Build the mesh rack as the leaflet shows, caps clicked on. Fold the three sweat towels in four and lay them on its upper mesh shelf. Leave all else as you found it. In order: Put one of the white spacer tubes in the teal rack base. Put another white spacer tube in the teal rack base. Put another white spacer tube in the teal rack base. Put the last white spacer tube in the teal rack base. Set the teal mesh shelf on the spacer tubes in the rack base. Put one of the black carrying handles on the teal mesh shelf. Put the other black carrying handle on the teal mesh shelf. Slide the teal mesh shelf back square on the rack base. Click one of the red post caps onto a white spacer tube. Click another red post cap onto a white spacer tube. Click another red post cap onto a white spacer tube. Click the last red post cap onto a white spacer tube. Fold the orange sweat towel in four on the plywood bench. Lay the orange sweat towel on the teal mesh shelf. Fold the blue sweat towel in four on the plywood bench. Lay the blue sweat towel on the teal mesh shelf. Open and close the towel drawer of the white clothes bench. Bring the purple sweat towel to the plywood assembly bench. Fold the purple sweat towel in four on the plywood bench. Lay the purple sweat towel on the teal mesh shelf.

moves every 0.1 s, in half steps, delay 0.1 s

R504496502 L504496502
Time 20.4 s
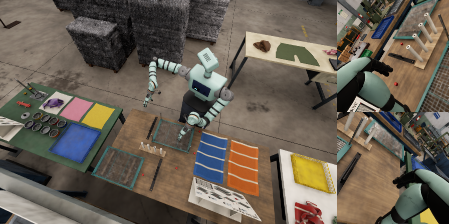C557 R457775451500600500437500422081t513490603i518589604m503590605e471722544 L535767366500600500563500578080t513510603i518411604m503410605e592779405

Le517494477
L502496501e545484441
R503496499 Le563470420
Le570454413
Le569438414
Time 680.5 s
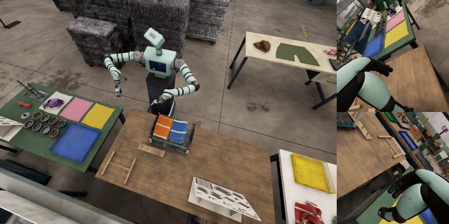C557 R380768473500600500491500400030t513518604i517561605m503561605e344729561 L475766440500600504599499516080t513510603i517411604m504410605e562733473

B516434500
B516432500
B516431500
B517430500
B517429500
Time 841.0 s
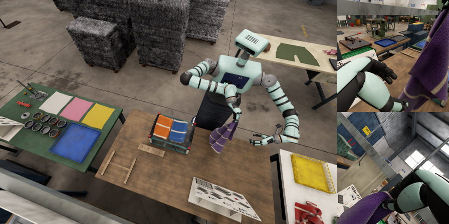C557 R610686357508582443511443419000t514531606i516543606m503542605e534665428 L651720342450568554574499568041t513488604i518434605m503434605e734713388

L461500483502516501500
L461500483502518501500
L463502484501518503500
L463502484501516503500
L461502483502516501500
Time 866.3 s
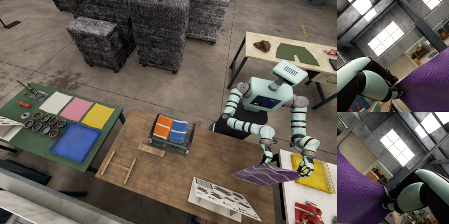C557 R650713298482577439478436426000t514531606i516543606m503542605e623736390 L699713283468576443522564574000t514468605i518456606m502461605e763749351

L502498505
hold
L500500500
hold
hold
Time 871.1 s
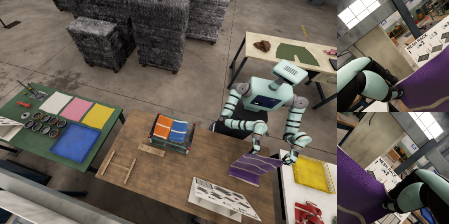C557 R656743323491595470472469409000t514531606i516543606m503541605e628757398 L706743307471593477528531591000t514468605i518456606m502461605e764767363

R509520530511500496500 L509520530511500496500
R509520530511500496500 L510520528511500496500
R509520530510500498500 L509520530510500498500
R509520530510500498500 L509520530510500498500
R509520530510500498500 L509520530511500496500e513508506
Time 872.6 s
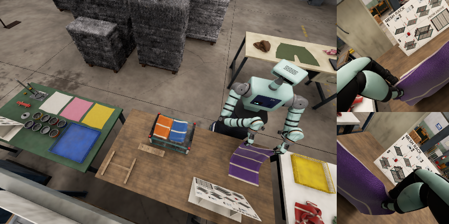C557 R664763347500600499471499404000t514531606i516543606m503541605e632771407 L714763332480598506530501595000t513468605i518456606m502461605e773776372

R507518534513500495500e447466501 L508518532511500496500e547482487
R510518533513500495500e452466501 L509518530512500497500e546478485
R510516533512500497500e459466500 L510516533512500497500e544476484
R510512533512500497500e465466500 L512514533512500497500e541472485
R510512533513500495500e468466499 L510512533512500497500e539472486
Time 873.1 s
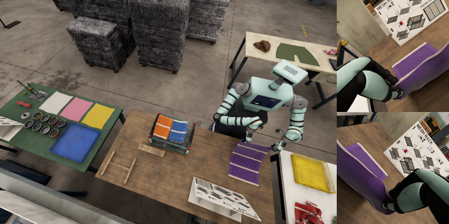C557 R666769356503599510470510405000t514531606i516543606m503541605e618761407 L716769341483597516529489595000t513468605i518457606m502461605e786771368

R510510533513500495500e472466499 L510512533512500497500
R511510535512500497500e475468498 L512512533512500497500
R511510535512500497500e477468499 L511508535512502497500
R511510535513500495500e478468499 L511508535513502495500
R511508535513500495500e481470498 L511508535513500495500
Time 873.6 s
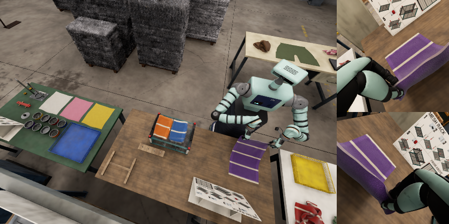C557 R669773366506597521471522407000t514531606i516543606m503541605e610752407 L720773350487595527529478593000t513468605i518457606m502461605e794767367

R510506533511500496500e486472498 L509506534512500497500
R506502522e492484499 L506502522
R502498510503500499500
L501498503502500501500
R500496500
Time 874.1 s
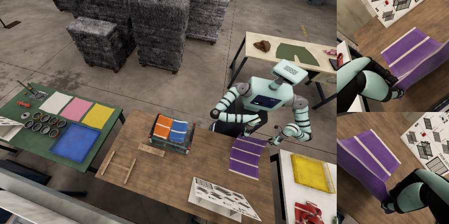C557 R671775372509595529471530409000t514531606i516543606m503541605e606746407 L722775357489593535528470591000t513468605i518457606m502461605e797764366

hold
L499496502
hold
hold
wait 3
R497500486 L497500486
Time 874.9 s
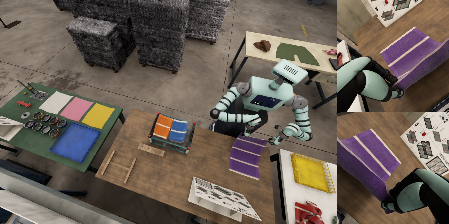C557 R671775372509595529472530409000t514531606i516543606m503541605e607746407 L722775357489593535528469591000t513468605i518457606m502461605e797764366

R494502469 L494502469
R492504464 L492504462
R490504463 L492504464
R489506465e514524502 L491506466e476516505
R490506467e516528503 L490506467e473518506
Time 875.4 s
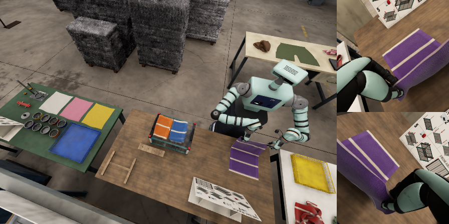C557 R669777363509595529472531409000t514531606i516543606m503541605e609748406 L720776348489593536529469591000t513468605i518457606m502461605e794766366

R489508469 L490508467e473516506
R490510467 L490510467e474514504
R490510467 L490510467e474514504
R490512467 L488510467e472512503
R490512467 L490512467e474510504
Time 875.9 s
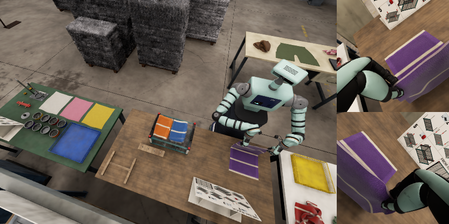C557 R666780353509595529472531409000t514531606i516543606m503541605e613755406 L717780338489593536529468590000t513468605i518457606m502461605e788770368

R490512467 L490512467e475508502
R489512469 L489514469e476508500
R489514469 L491514470e478506501
R491516470 L491514470
R491516470 L489516469
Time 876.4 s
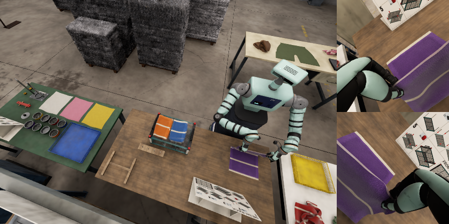C557 R663785343509595530472531409000t514531606i516543606m503541605e618758405 L714784328489593536529468590000t513468605i518457606m502461605e781772368

R491516470 L491518470
R491516470 L490516472
R490518472 L490518472
R490520472 L492520473
R492520473 L492520473
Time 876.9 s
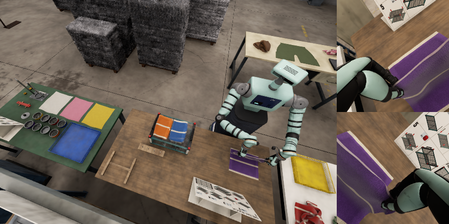C557 R660790335509595529472531409000t514531606i516543606m503541605e622760403 L711790319489593536529468590000t513468605i518457606m502461605e776772367

R492520473 L492520473
R491522475 L491522475
R491522475 L491522475
R491522475 L491522475
R492524477 L492524477
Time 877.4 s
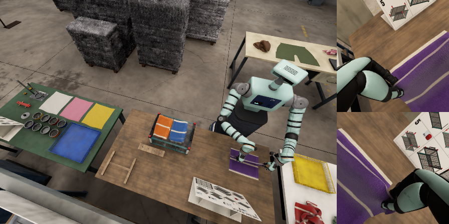C557 R658797326509595529472531409000t514531606i516543606m503541605e625760401 L708797311489593536529468590000t513468605i518457606m502461605e772770366

R492524477 L492524477
R492524477 L492524477
R494526478 L492526477
R492526477 L494528478
R493528480 L495528481
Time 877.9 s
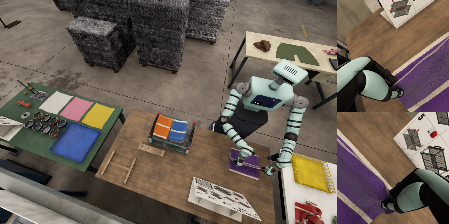C557 R656806319509595529472531409000t514531606i516543606m503541605e630759398 L706806304489593536529468590000t513468605i518457606m502461605e768768364

R495528482 L493526482
R495528482 L495528482
R496530485 L496530485
R495532487 L495532487
R495530487 L497532488
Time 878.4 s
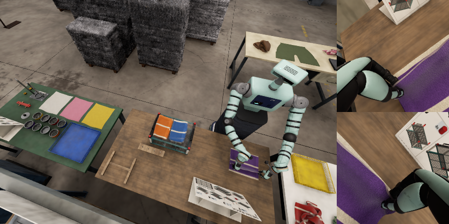C557 R654815313509595529472531409000t514531606i516543606m503541605e636757394 L704815298489593536529468590000t513468605i518457606m502461605e763765362

R497532488 L498532488
R497532492 L497530492
R499516497 L497516497
hold
R500496504
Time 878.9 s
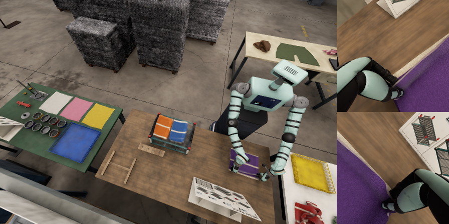C557 R653823310509595529472531409000t514531606i516543606m503541605e643755390 L703823295489593536529469591000t513468605i518457606m502461605e758762361

hold
L501496503
Lt502477490
Rt500516494i501493497m501501499 Lt501486495i499508497m501499499
Rt499497498i502509500m500512500 Lt500505499i500491500m501485501
Rt499483499i501519500m500522501 Lt499517500i500479500m500479501
